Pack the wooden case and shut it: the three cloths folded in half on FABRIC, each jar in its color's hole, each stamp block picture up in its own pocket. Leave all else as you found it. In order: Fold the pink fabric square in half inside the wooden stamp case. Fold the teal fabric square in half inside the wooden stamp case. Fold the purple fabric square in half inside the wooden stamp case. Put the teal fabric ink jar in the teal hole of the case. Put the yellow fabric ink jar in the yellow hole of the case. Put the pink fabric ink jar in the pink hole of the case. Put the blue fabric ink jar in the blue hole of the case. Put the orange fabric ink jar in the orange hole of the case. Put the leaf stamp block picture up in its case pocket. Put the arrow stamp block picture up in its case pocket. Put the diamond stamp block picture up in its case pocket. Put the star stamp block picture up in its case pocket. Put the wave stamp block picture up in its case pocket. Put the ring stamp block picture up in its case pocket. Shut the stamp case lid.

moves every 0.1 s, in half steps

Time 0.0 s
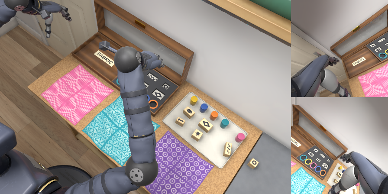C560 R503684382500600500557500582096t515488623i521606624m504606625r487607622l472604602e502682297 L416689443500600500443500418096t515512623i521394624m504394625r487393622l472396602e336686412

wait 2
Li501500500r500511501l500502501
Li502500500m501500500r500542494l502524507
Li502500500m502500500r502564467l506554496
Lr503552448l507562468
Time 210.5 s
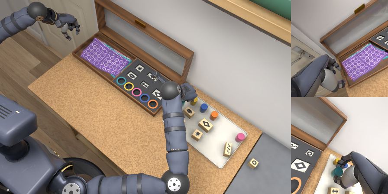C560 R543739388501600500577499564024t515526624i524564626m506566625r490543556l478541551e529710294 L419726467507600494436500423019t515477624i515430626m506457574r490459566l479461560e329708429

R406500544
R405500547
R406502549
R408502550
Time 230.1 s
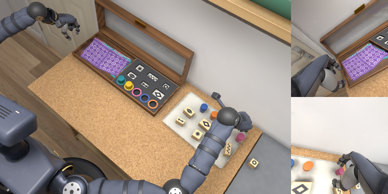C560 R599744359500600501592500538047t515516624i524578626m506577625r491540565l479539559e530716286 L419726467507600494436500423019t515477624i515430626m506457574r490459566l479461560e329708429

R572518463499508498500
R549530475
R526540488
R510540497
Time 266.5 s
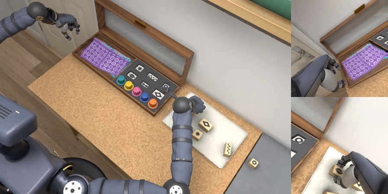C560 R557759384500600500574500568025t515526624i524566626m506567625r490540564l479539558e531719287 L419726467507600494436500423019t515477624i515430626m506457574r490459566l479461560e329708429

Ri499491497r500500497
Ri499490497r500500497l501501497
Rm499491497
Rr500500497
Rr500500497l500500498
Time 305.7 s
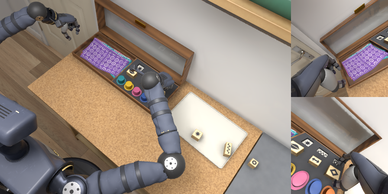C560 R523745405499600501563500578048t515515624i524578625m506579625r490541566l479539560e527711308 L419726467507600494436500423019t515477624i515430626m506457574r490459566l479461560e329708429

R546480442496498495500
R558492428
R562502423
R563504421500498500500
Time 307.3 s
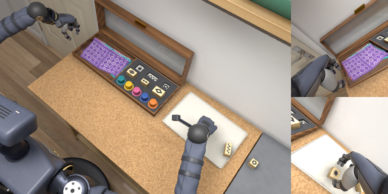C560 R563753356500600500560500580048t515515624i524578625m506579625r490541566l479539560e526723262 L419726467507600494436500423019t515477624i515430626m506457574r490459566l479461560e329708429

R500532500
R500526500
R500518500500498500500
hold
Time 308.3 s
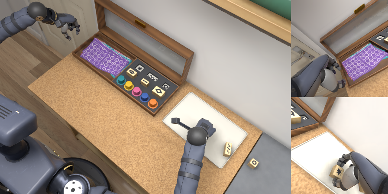C560 R564759356500600500560500580041t515519624i524575625m506576625r490541566l479539560e526724261 L419726467507600494436500423019t515477624i515430626m506457574r490459566l479461560e329708429

Rt500504500i500496500m500496500
Rt500504500i500496500m500496500
Rt500504500m500496500
Rt500499500i500499501m500496501
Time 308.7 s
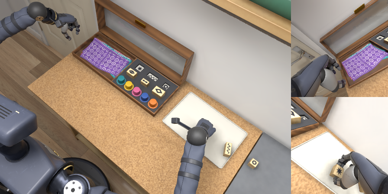C560 R564759356500600500560500580034t515522625i524571625m506571625r490541566l479539560e526724261 L419726467507600494436500423019t515477624i515430626m506457574r490459566l479461560e329708429

Ri500501501m500499501
Rt501507498i499498499m500498499r500500499l500500499
Rt501515497i499494498m500496498r500500497l500500497
Rt502519496i499492498m500493497l501500497
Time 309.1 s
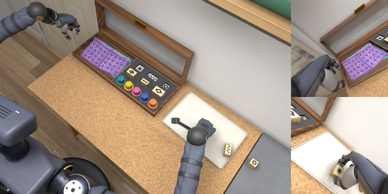C560 R564759356500600500560500580032t515524624i523571625m506571625r490540564l479539558e526724261 L419726467507600494436500423019t515477624i515430626m506457574r490459566l479461560e329708429

Rt501516496m500492497r500500497
Rt501516496i499491498r500500497l501501497
hold
Rr500500497
Rr500500497l500500498
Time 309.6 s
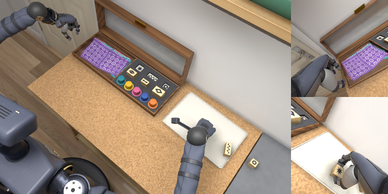C560 R564759356500600500560500580031t515524624i523570625m507570625r490540561l479540555e526724261 L419726467507600494436500423019t515477624i515430626m506457574r490459566l479461560e329708429

hold
R498496501r500501497l500500498
R498488501e498488501
R500474500e501486504
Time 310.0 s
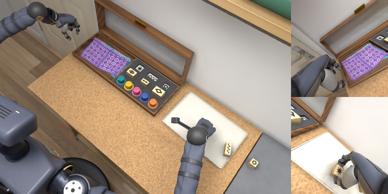C560 R563759356500600500560500580031t515524624i523570625m507570625r490541558l479540553e526723261 L420726467507600494436500423019t515477624i515430626m506457574r490459566l479461560e329708429

R500456500r499501499l500501499
R497446500
R493438508
R485440519500502500500r500501499l500501499
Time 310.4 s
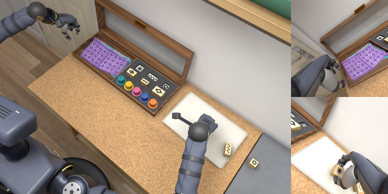C560 R563747357500600500560500580031t515524624i523570625m507570625r490542557l478541552e526721263 L419726467507600494436500423019t515477624i515430626m506457574r490459566l479461560e329708429

R464458545
R445480567499502498500
R435492580499502498500
R433496581500504500500
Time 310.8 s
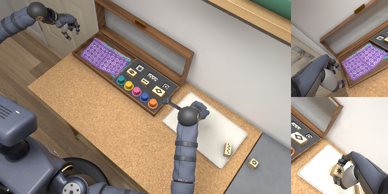C560 R555742367500600500561500579031t515524624i523570625m507570625r490542556l478542551e529717273 L419726467507600494436500423019t515477624i515430626m506457574r490459566l479461560e329708429

R433498581
R435500580500502500500e504476568
R435500580500502500500
R435498580500504500500
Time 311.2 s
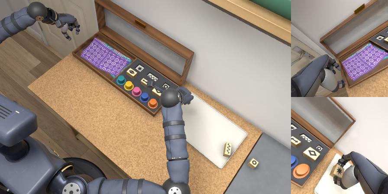C560 R540741384500600500562500578031t515524624i523570625m507570625r490542556l478542551e530712289 L420726467507600495436500423019t515477624i515430626m506457574r490459566l479461560e329708429

R438500580
R441500580
R442500579502502499500
R445498580
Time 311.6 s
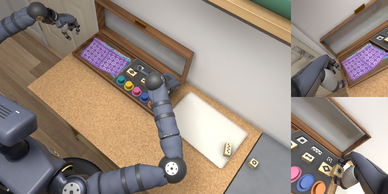C560 R526741403500600500564500577031t515524624i523570625m507570625r490542556l478542551e527709307 L420726467507600495436500423019t515477624i515430626m506457574r490459566l479461560e329708429

R449500579
R449500579
R451502578501502502500
R452500579
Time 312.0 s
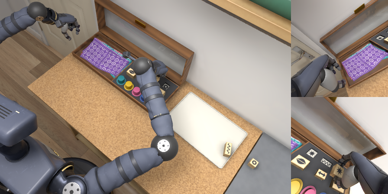C560 R515741420500600500565500576031t515524624i523570625m507570625r490542556l478542551e521707324 L419726467507600495436500423019t515477624i515430626m506457574r490459566l479461560e329708429

R454500578
R454500578
R453500576
R456504571
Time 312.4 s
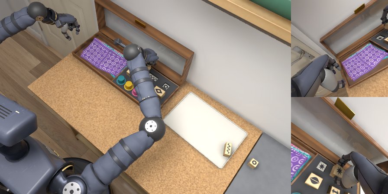C560 R505742437500600500565500576031t515524624i523570625m507570625r490542556l478542551e510706341 L419726467507600495436500423019t515477624i515430626m506457574r490459566l479461560e329708429

R467514555
R478526537
R491532517
R496530505
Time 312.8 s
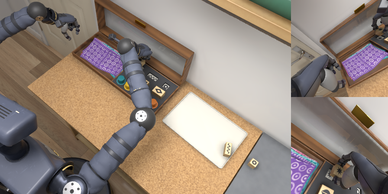C560 R499746446500600500565500576031t515524624i523570625m507570625r490542556l478542551e503709349 L419726467507600494436500423019t515477624i515430626m506457574r490459566l479461560e329708429

R500526500
R500522500
R500512500
hold
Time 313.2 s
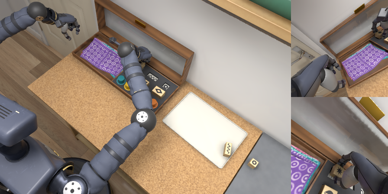C560 R499751446500600500565500576031t515524624i523570625m507570625r490542556l478542551e504711349 L419726467507600494436500423019t515477624i515430626m506457574r490459566l479461560e329708429

hold
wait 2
R499500498
R498502497
R498502497
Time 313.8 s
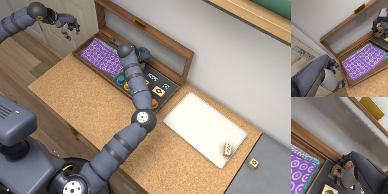C560 R499751446500600500565500576031t515524624i523570625m507570625r490542556l478542551e504711348 L419726467507600494436500423019t515477624i515430626m506457574r490459566l479461560e329708429

R498502497500498500500
R499504498
R499504498
hold
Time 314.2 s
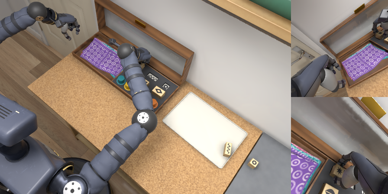C560 R499752445500600500564500577031t515524624i523570625m507570625r490542556l478542551e505711348 L419726467507600494436500423019t515477624i515430626m506457574r490459566l479461560e329708429

hold
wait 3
R500500500t500516496i500492498m499493498r500501500
R500502500
R500506500
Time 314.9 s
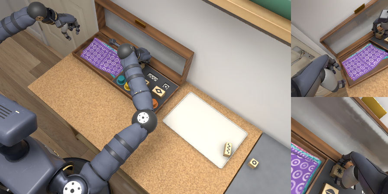C560 R499752445500600500564500577031t514524624i524570625m506571625r490543556l478542551e505711348 L419726467507600494436500423019t515477624i515430626m506457574r490459566l479461560e329708429

R500506500
R500506500
R500506500
R500508500
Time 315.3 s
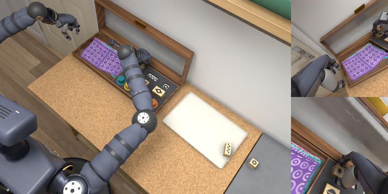C560 R499754445500600500564500577031t514524624i524570625m506571625r490543556l478542551e505712348 L419726467507600494436500423019t515477624i515430626m506457574r490459566l479461560e329708429

R502506499
R502504499
hold
hold
Rt503516496
